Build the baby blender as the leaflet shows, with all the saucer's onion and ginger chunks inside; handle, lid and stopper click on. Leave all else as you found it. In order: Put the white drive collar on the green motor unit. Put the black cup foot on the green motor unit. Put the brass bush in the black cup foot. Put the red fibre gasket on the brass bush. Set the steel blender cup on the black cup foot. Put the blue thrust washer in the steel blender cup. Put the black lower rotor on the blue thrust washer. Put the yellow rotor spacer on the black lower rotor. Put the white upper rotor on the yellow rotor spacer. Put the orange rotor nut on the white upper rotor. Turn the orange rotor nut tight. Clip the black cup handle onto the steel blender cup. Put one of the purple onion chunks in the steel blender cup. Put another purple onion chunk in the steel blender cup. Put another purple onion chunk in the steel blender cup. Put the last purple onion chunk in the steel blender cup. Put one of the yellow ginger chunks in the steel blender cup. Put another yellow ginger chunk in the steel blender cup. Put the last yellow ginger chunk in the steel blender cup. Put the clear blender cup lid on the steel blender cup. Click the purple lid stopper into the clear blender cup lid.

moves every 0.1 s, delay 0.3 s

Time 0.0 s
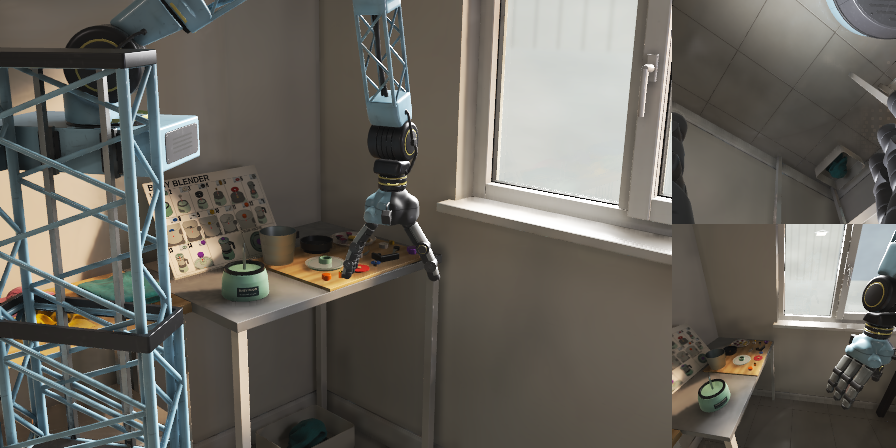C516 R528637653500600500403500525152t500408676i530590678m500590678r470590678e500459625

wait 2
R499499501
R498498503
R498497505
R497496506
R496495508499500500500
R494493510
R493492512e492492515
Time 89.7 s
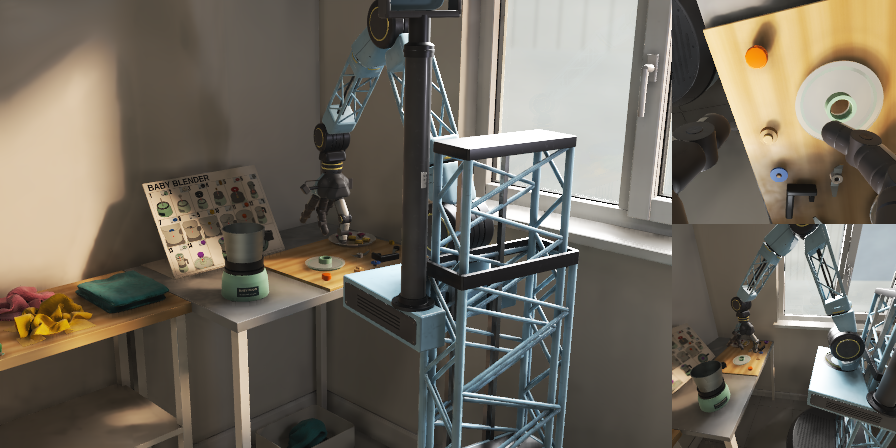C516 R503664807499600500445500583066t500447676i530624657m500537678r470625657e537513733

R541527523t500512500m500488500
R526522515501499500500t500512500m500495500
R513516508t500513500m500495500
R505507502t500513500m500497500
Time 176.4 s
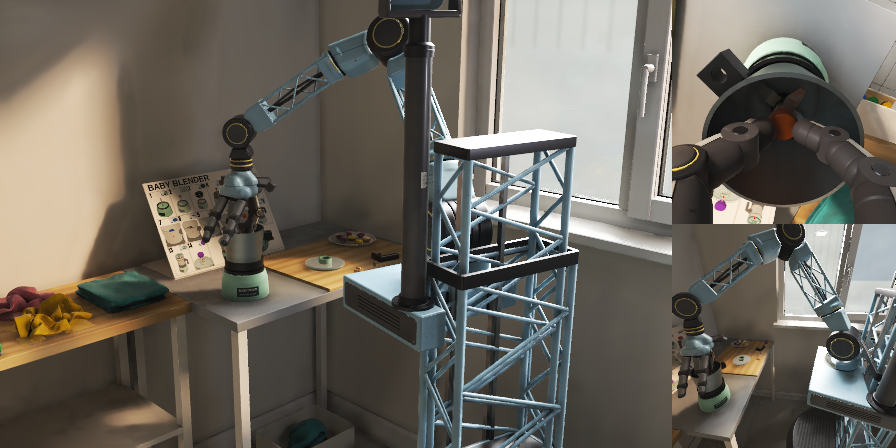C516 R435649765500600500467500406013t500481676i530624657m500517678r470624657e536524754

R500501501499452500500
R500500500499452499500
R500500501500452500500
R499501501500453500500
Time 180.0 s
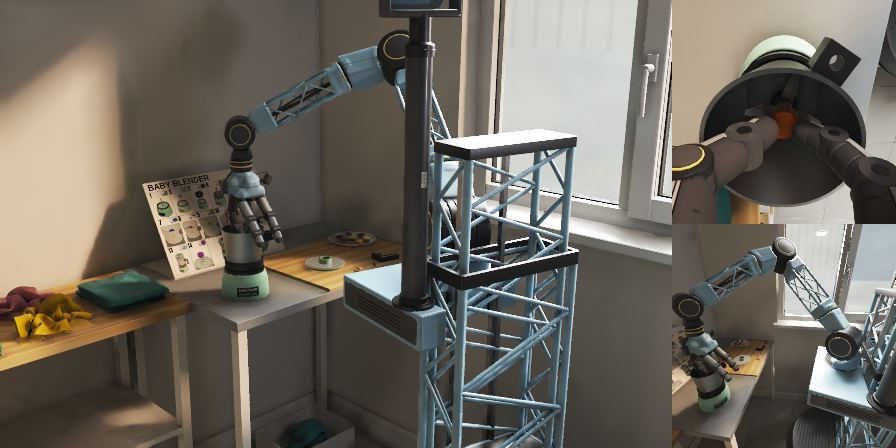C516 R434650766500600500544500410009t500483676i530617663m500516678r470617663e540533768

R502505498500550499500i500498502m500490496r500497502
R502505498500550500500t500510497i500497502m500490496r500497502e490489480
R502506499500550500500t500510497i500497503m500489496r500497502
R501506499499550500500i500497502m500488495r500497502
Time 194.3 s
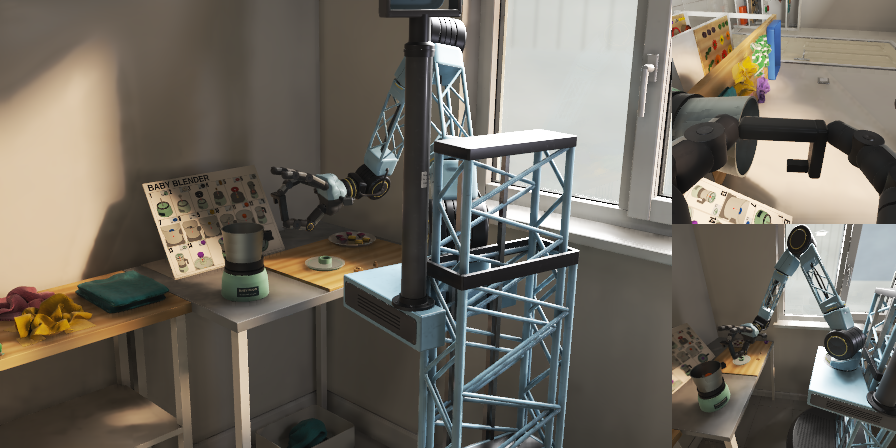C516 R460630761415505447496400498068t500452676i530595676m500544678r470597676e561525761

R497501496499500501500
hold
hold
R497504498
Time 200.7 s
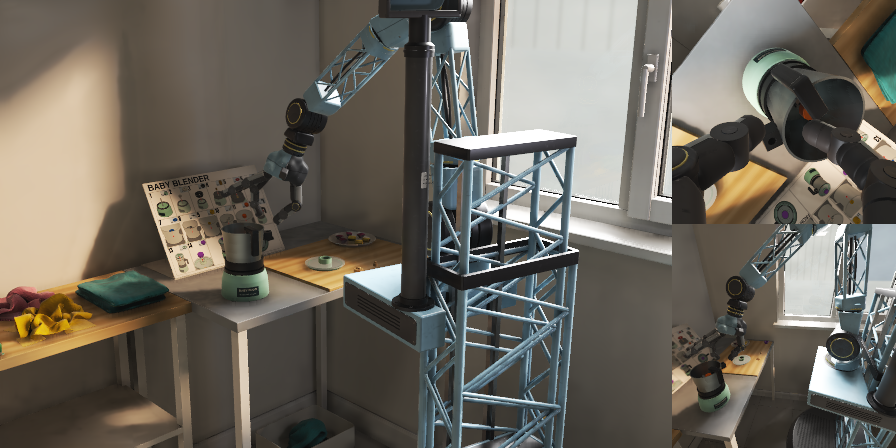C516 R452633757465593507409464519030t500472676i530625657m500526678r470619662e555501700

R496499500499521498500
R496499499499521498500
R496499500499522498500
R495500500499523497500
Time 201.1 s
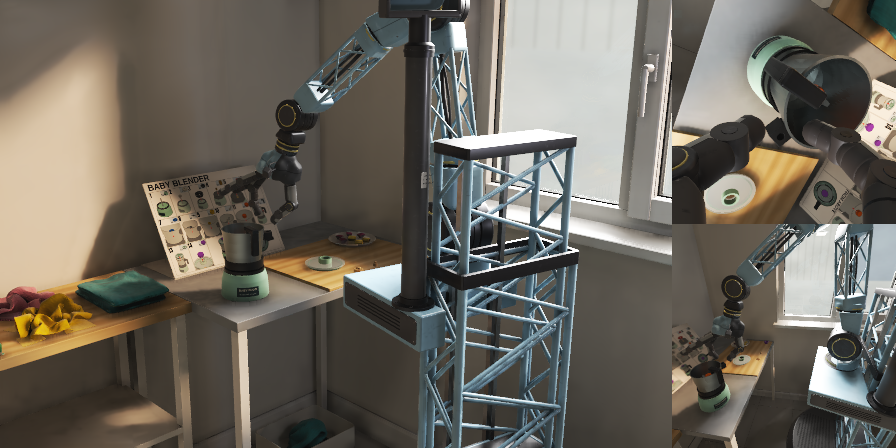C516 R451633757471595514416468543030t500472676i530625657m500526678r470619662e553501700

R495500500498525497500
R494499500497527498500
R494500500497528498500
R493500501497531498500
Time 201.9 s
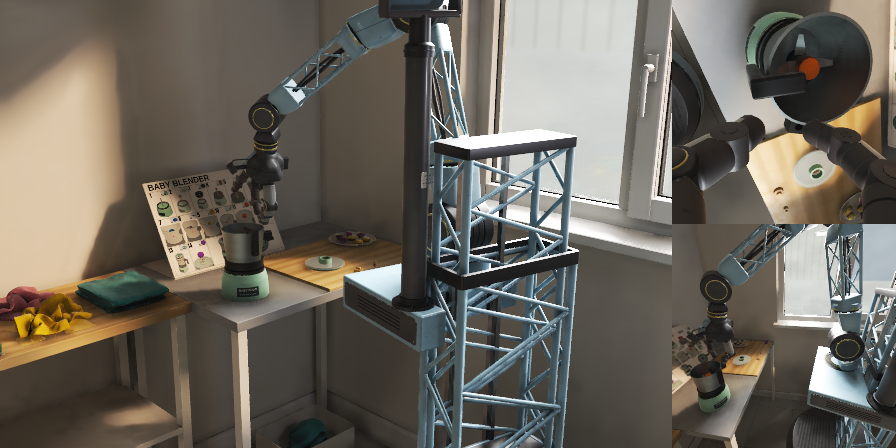C516 R447633758492597522469477592030t500472676i530625657m500526678r470619662e542504708

R489502502495545501500
R490503502495546502500
R491503502495545504500
R492502502496539504500
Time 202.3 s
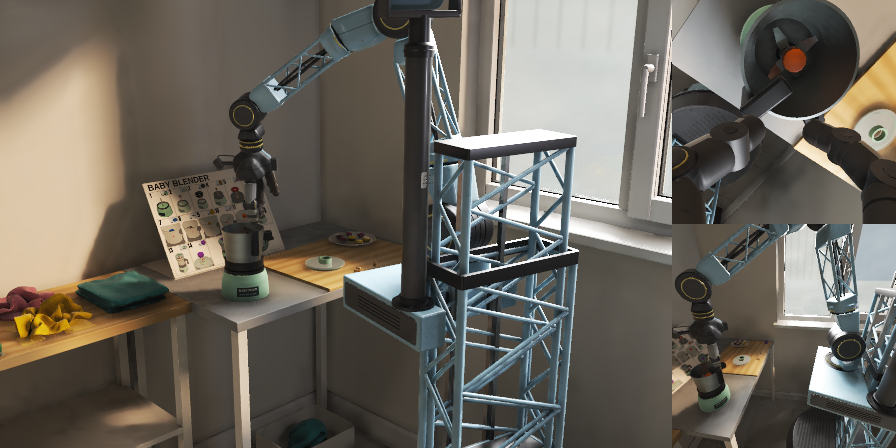C516 R443633758505599513537486592030t500472676i530625657m500526678r470619662e533507714

R494501501497528503500
R497501501498517502500
R499500500500507501500
R500499500500502500500
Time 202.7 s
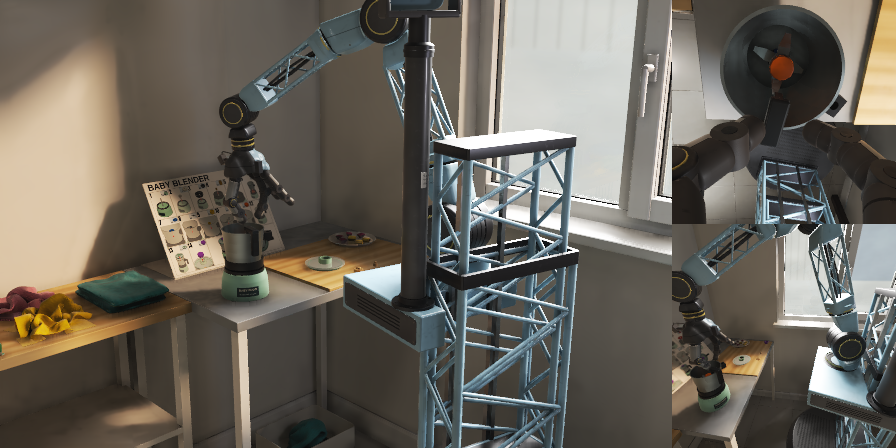C516 R439634758505600503581494558030t500472676i530625657m500526678r470619662e529509716

hold
hold
R500500500
hold
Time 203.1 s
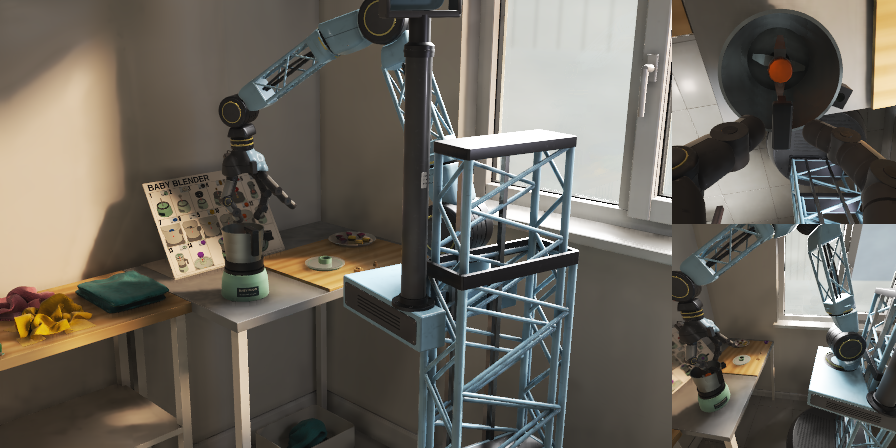C516 R439634758505600502585495553030t500472676i530625657m500526678r470619662e528509716

R500506500500498500500
R501512501500496500500e499502507
R501516501
R501515501
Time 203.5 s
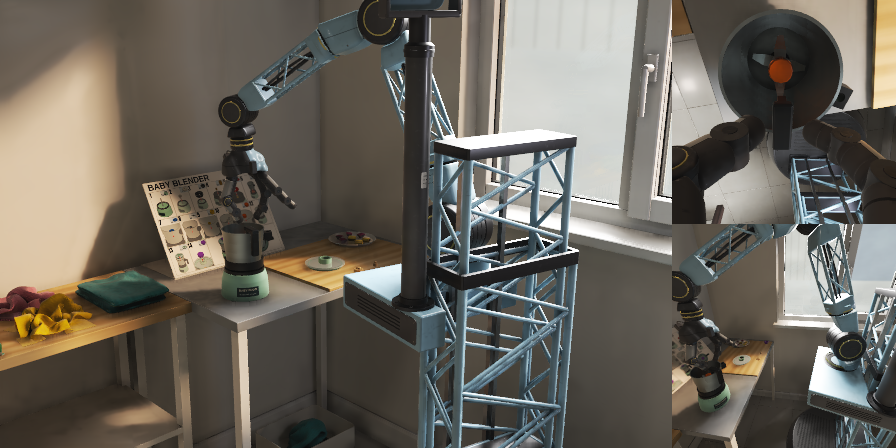C516 R439635758505600502584495554030t500472676i530625657m500526678r470619662e528510717

R501510500
hold
hold
Rt500502500m500499500
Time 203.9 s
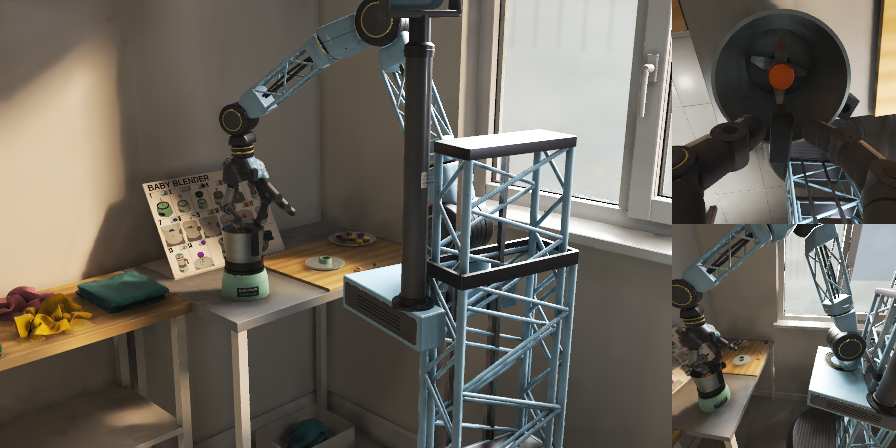C516 R439641759505600502583495556030t500472676i530625657m500526678r470619662e527511719

Rt500505500m500495500
Rt500508500m500492500
Rt500507500m500490500
Rt500506500m500495500
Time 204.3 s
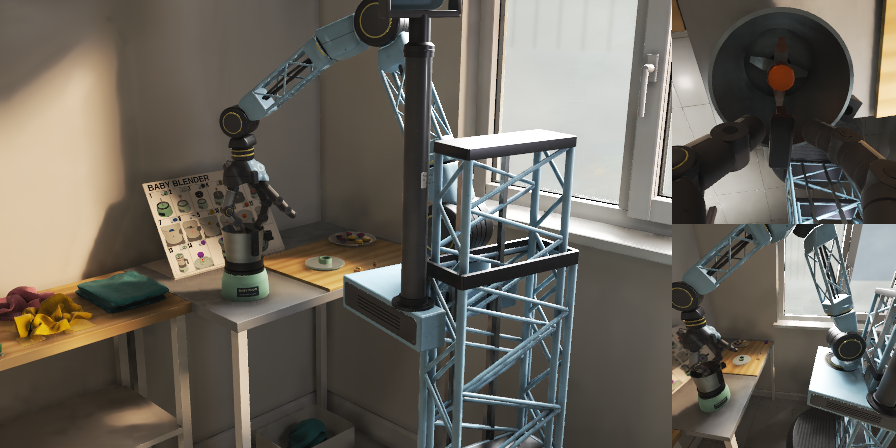C516 R439641759505600502583495556027t500474676i530625657m500525678r470619662e527511719

Rt500501499m500499499
Rt500504498i500498502m500494497r500505496
Rt500507497i500493506m500489495r500501499
Rt500509497m500486495r500496503
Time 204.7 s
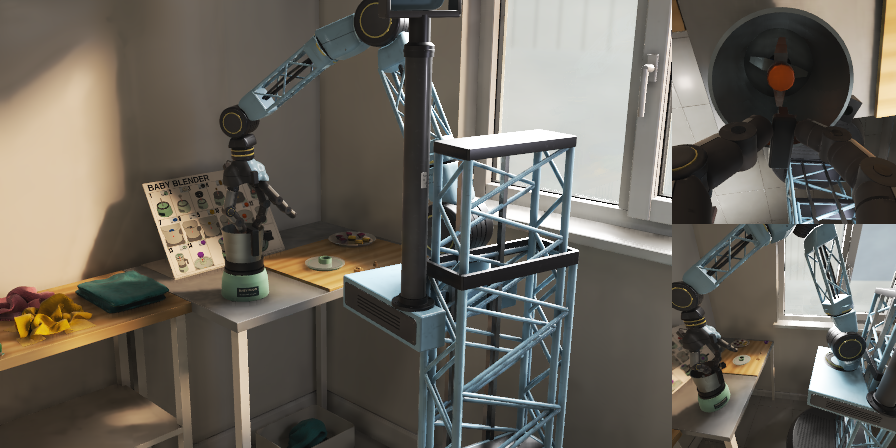C516 R439641759505600503583495556017t500479677i530625657m500519679r470619662e527511719

Ri500492506r500492506
Ri500492506r500493505
Ri500492506m500488496r500496502
Ri500492505
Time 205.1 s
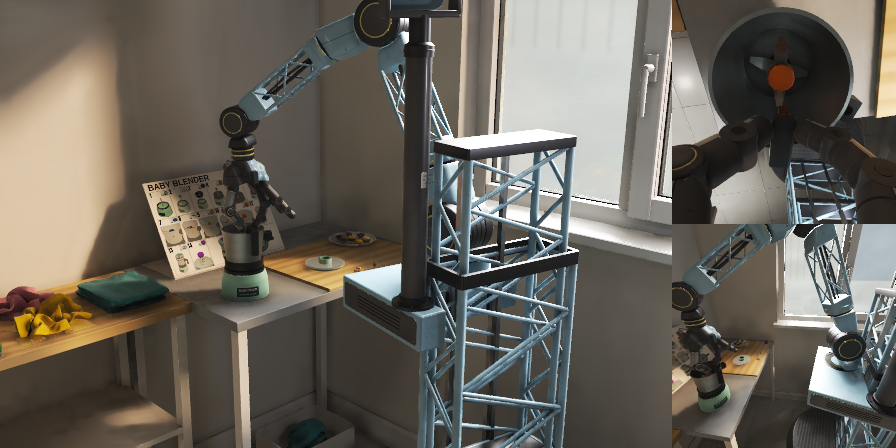C516 R439641759505600503583495556015t500480676i530618663m500518677r470613667e527511719

Rt500509497i500492505m500486495
R501496499t500515494i500492505m500477490
R501491498t500518492i500492505m500473487
R503484497t500519492i500492505m500472487r500505497
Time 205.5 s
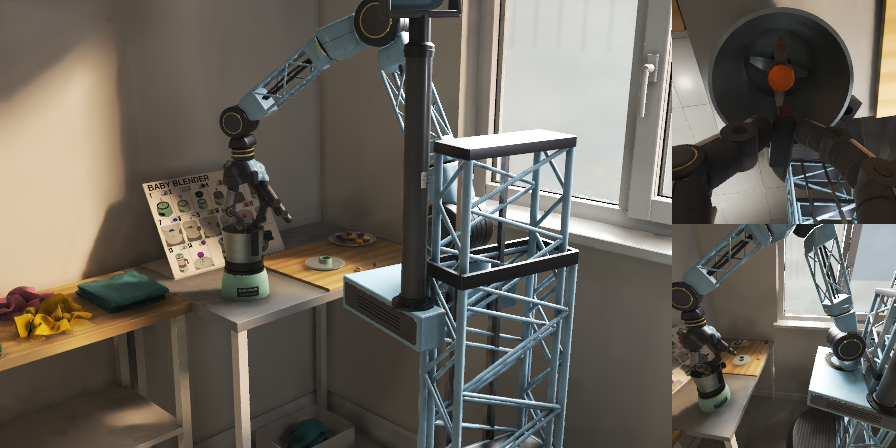C516 R439641759505600503583495556015t500480676i530608669m500518678r470604673e527511719

R505479496500499500500i500494503
R512483493500492500500
R520492491500482500500
R525500494499472500500i500498501
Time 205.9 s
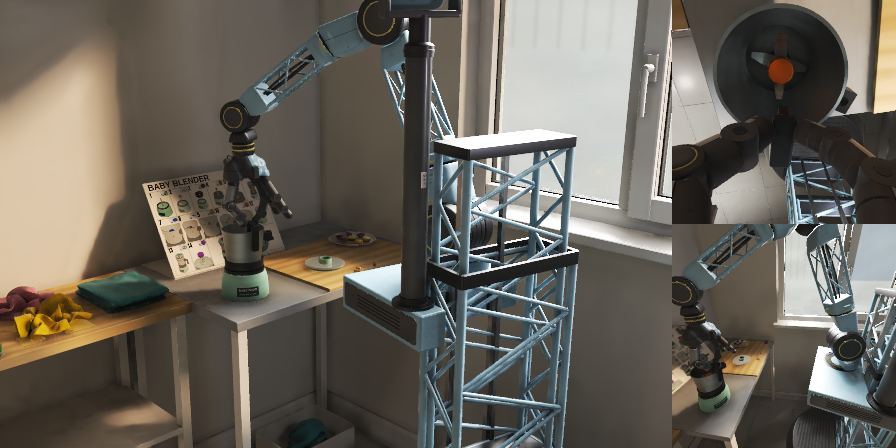C516 R441634757504600503582495557013t500481675i530598675m500518677r470607671e530509716

R526502500499466500500
R521501510500463499500
R514500518500463499500
R508501524499463499500
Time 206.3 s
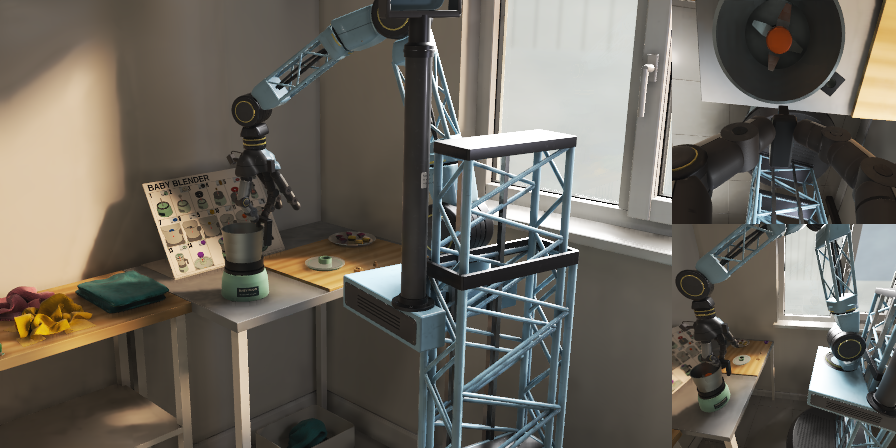C516 R450634756503600504556495582013t500481675i530597676m500518677r470608670e538506712

R504502526499463500500
R501502523500465500500
R500501518501474500500
R500501512500483500500
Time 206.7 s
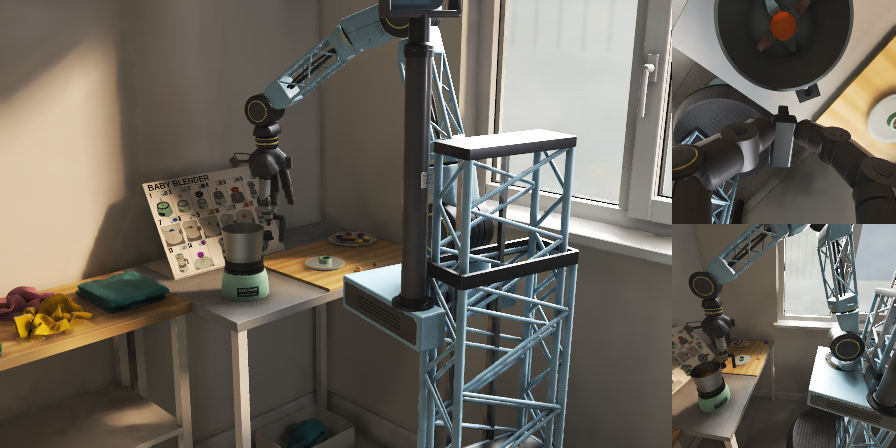C516 R454634765501600504505496600013t500481675i530596676m500518677r470608670e541506715

R500501505500492500500
hold
hold
hold
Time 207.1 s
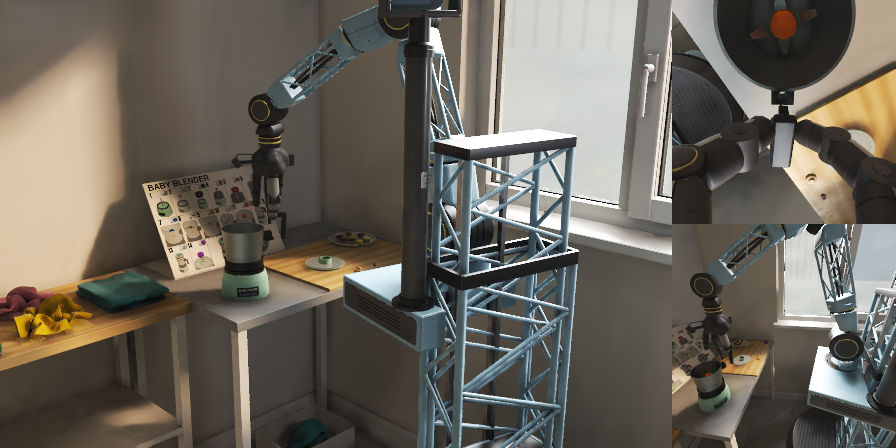C516 R454635770499600505477495597013t500481675i530596676m500518677r470608670e541507718

R498504500500500498500
R496507499500499495500
R495510500500498495500
R496509500500498495500
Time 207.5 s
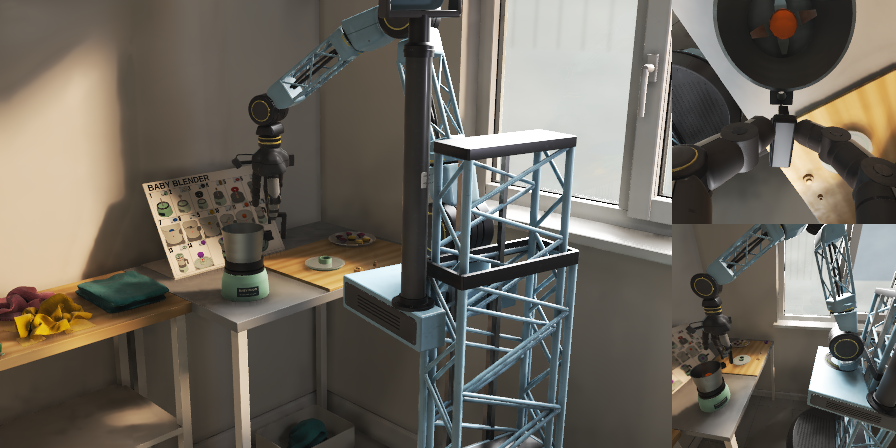C516 R453635770500600505477495597013t500481675i530596676m500518677r470608670e540507718

R498508499
R498507499
R500506499
R501505500
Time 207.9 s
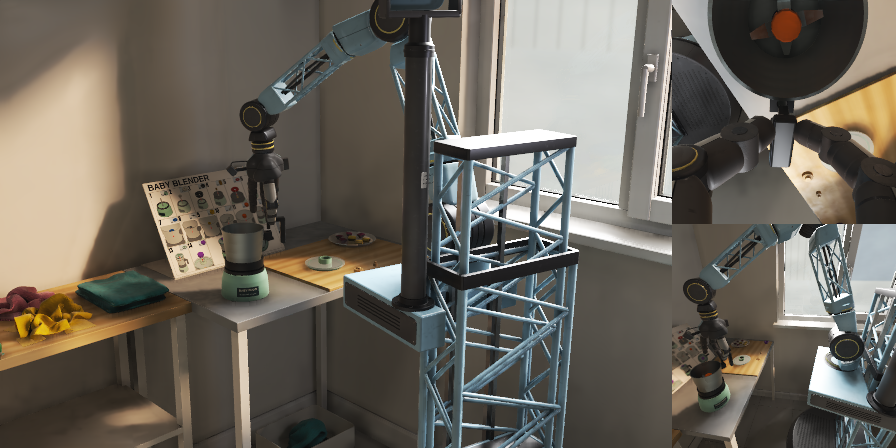C516 R452640770507600505474497597013t500481675i530596676m500518677r470608670e535509722

hold
hold
hold
R500503500t500524488i500499500m500463480
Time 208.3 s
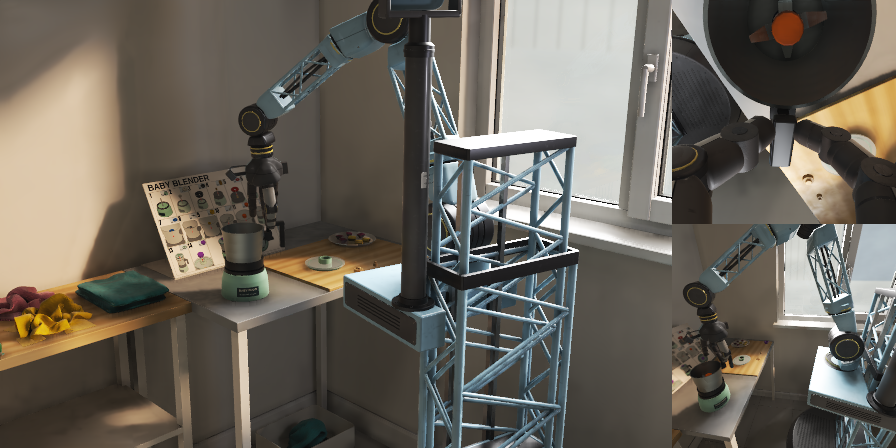C516 R452642770507600505474497597013t500481675i530596676m500518677r470608670e534510723

R500507500t500526487m500461478e499502506
R500509500m500460478
R500509500
R499508500
R498507500
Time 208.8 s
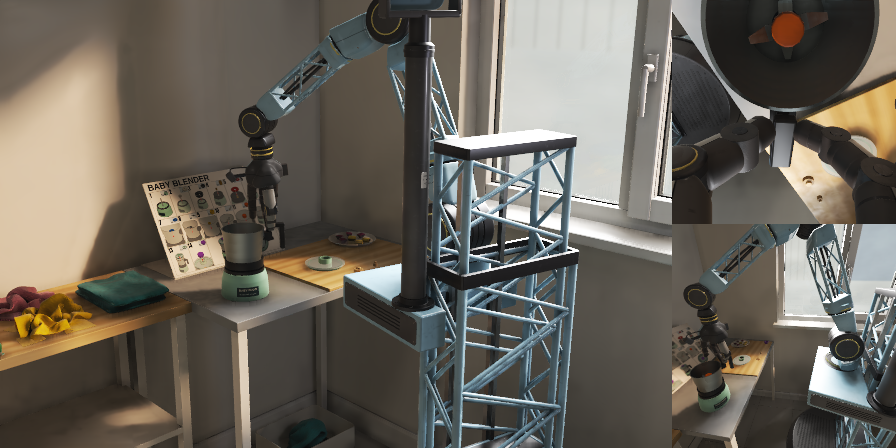C516 R452644770507600505474497597013t500481675i530595676m500517677r470608670e534510725

R498509500
R498510500
hold
R497508499
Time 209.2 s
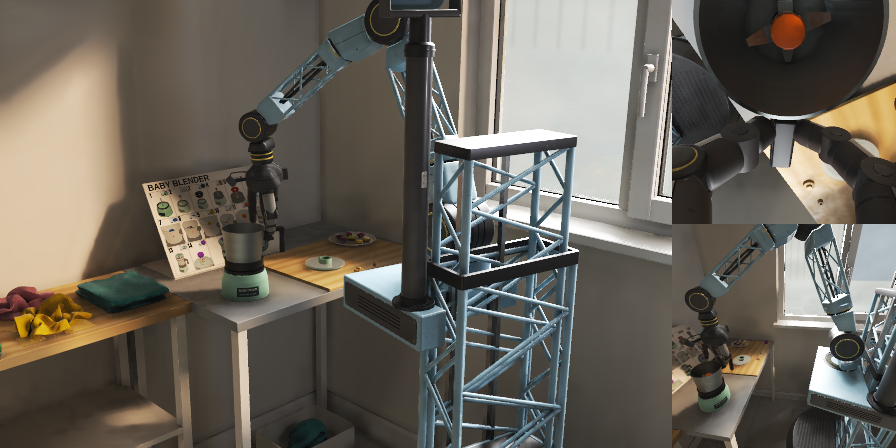C516 R452645770507600505474497597013t500481675i530595676m500517677r470608670e533511726

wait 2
R498506500
R499504500
R500501500
R500500500t500520491m500469485
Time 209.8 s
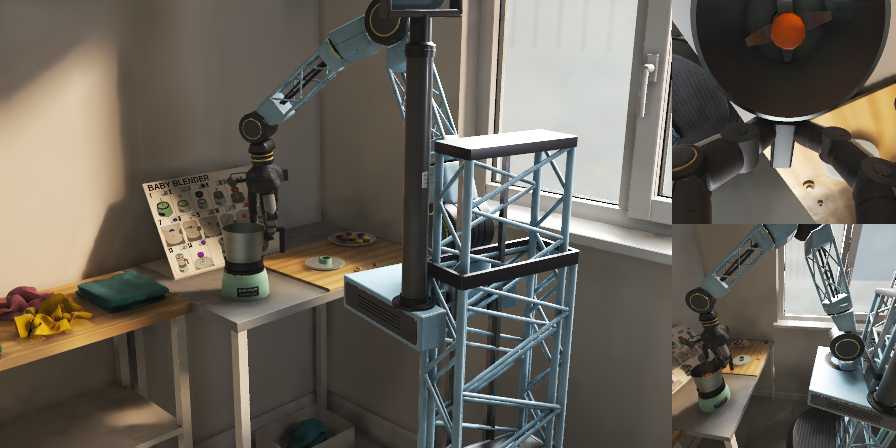C516 R452646770507600505474496597012t500481675i530595676m500517677r470608670e533511726

R500500500t500507497m500489496
Rt500499500m500499500
Rm500501500
hold
Rt500500499
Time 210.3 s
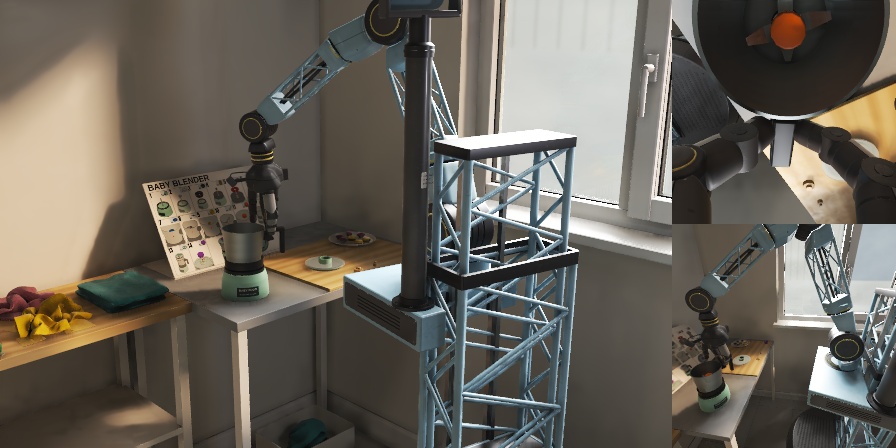C516 R452645770507600505474497597016t500479675i530595676m500519677r470608670e533511725

Rt500498500m500502500
Rt500494500i500510495m500506500r500505496
Rt500492500i500517491m500507500r500511492
Rt500494501i500517490
Rt500497501i500516489m500502501r500508494
Ri500514489r500505496
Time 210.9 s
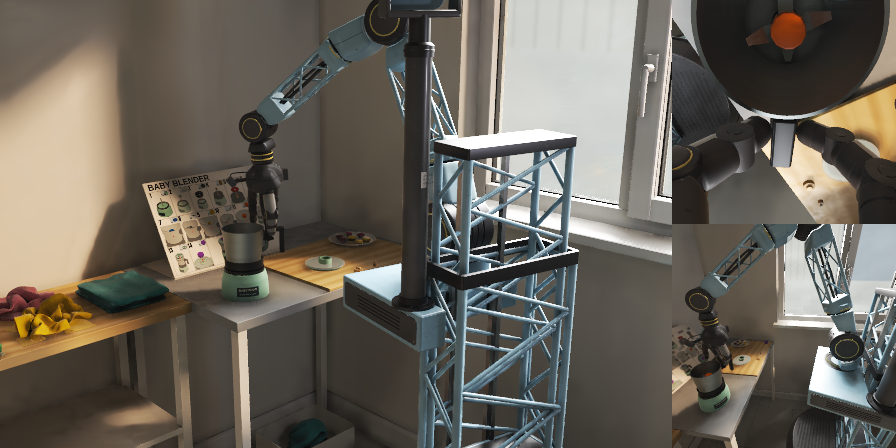C516 R452646770507600505474497597023t500476675i530599674m500523677r470609670e533511726

Ri500511491r500505496
Ri500507494
Rr500505496
R500498500i500502499r500505495
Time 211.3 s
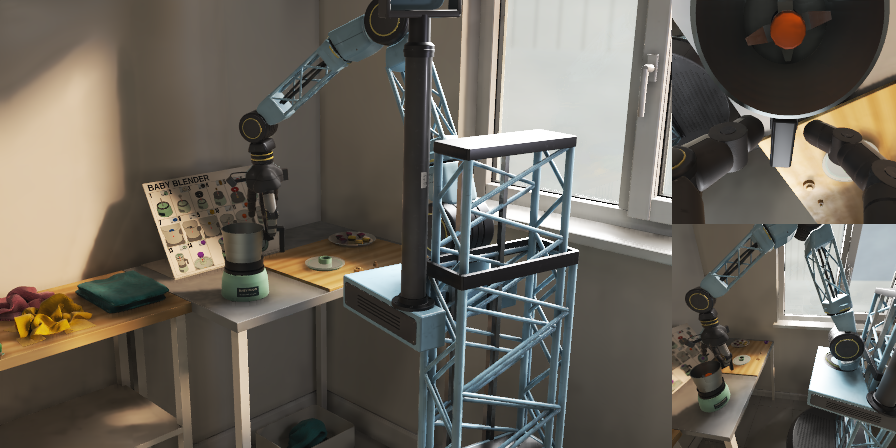C516 R452646770507600505474497597031t500471676i530619661m500526678r470617664e533511726

R500493500r500504496
R500486500r500504496
R501478500500499500500
R502474501
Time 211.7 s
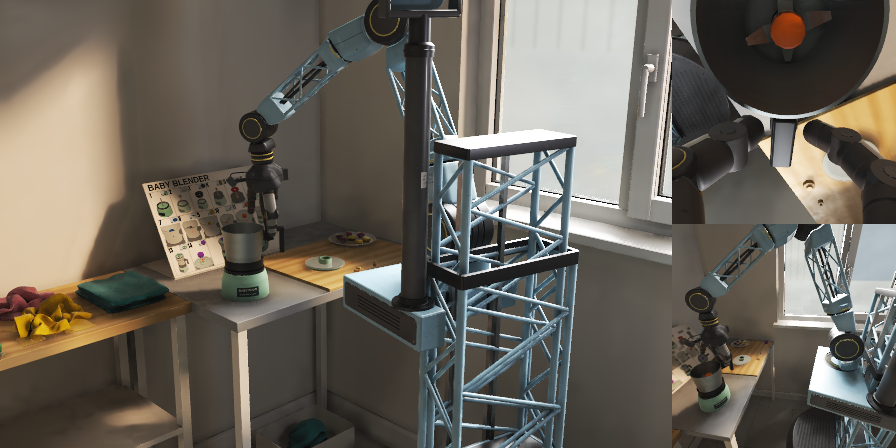C516 R452644770507600505474497597031t500471676i530625656m500526678r470621660e534510725

R504480507500499500500
R507490516500498500500
R514502531
R521508542499498500500
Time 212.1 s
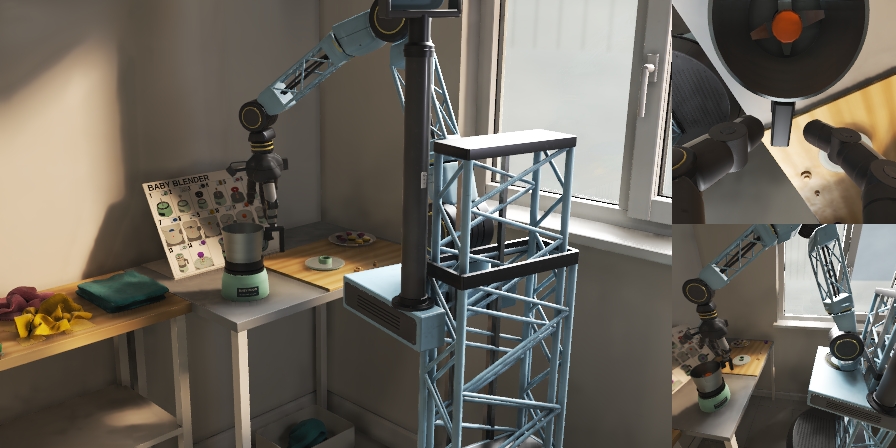C516 R452636770507600505473497596031t500471676i530625657m500526678r470621660e537508721

R526514551499494501500
R527516556499490502500
R528518558499489501500
R528519558499490501500e508514536
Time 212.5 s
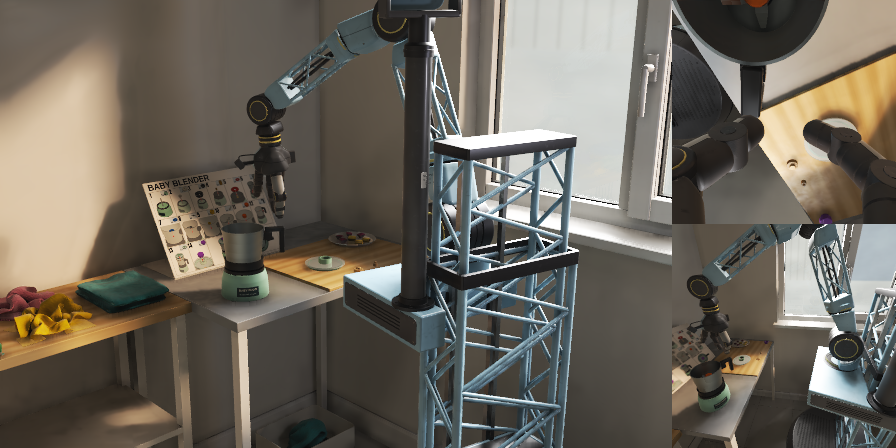C516 R459637785506600505470498595031t500471676i530625657m500526678r470621660e539510728

R527520557500492501500e510515537
R528519556500492501500
R528520556500492501500
R527521557500492501500
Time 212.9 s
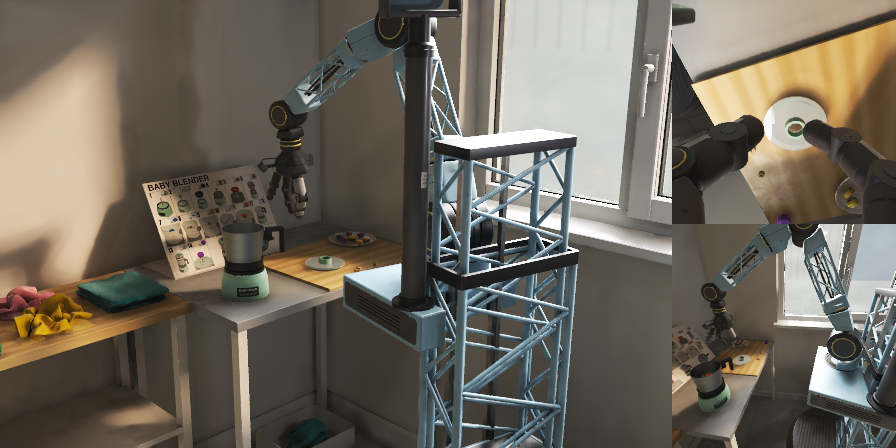C516 R470645809504600503455499590031t500471676i530625657m500526678r470621660e542516743

R527521557500492501500
R527522557499491501500
R527523556499490501500
R528524556499489501500
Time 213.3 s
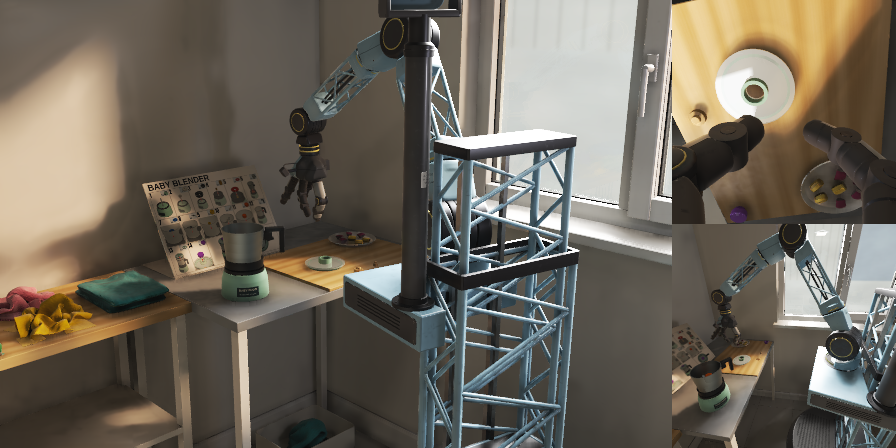C516 R484654836502600502444499583031t500471676i530625657m500526678r470621660e546525759

R527525555500491501500
R525526553500493500500
R522528546501496500500e509535532
R518527538501498500500
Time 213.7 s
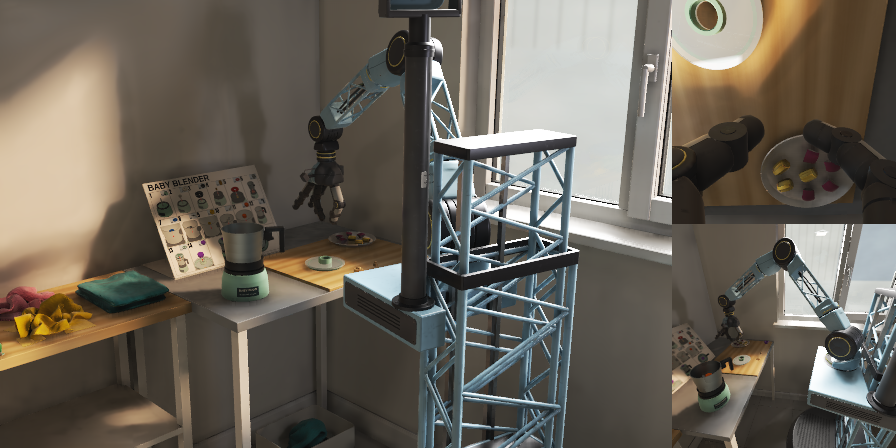C516 R494663858500600500433500574031t500471676i530625657m500526678r470621660e551539776

R512523523501499500500r500505496
R504516511501498500500
R500508502
R500502500r500501499
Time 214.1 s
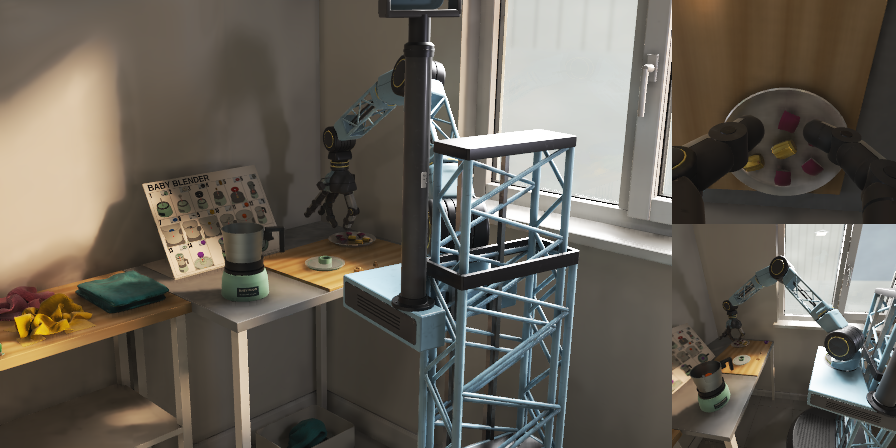C516 R503675876500600499429501571031t500471676i530625657m500526678r470621660e554553788

hold
hold
hold
hold
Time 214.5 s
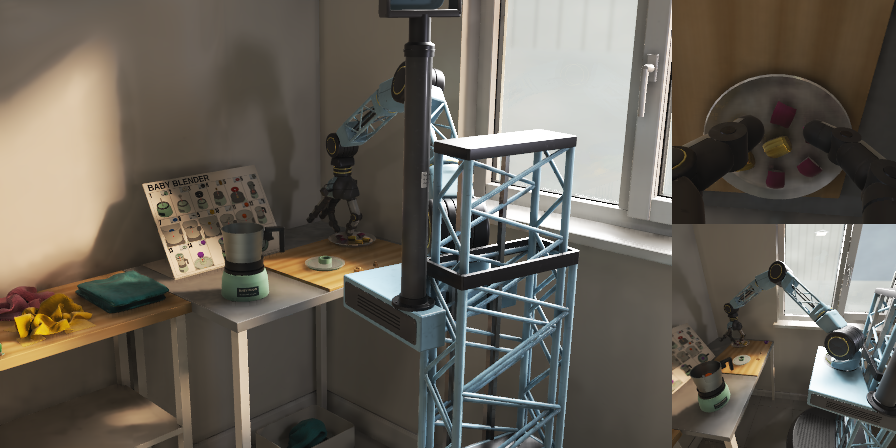C516 R503678878500600500428500570031t500471676i530625657m500526678r470625656e554554789

R500504500
R500509500
R500514500
R500516500
R500514500
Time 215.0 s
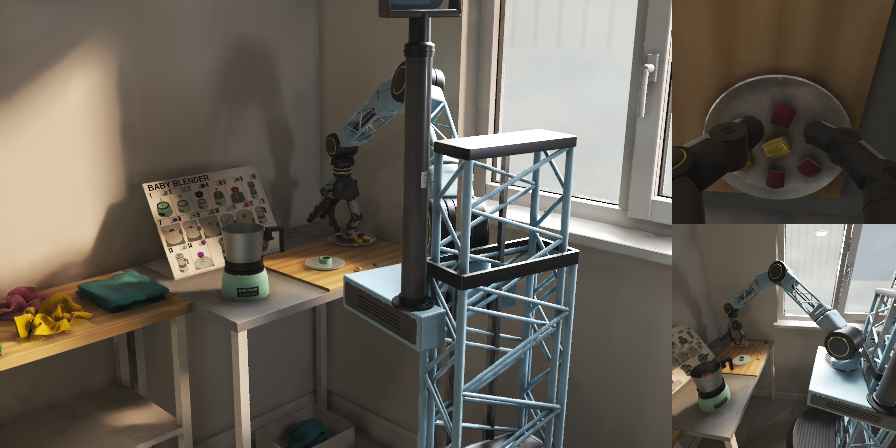C516 R503679878500600500428500570031t500471676i530625657m500526678r470625656e554555789

R500509500
hold
R500501499
Rt500502500m500498500
